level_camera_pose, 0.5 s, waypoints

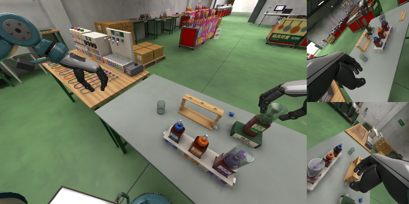R 379 249 205, 0 100 0, -68 0 73, 30, tips 15 24 124, 24 69 126, 6 69 126. L -228 249 334, 0 100 0, -92 1 -39, 22, tips 15 -29 124, 24 -65 126, 7 -65 126. Base. Head 12 45. Camera 1342, 0 70 71, 100 0 0
R595562301500600500432500573030t500500500i500500500m500500500 L443562334500600500408501461022t500500500i500500500m500500500 B500500500 E500500

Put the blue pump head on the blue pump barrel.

L443562334500600500408500461022 B502482533
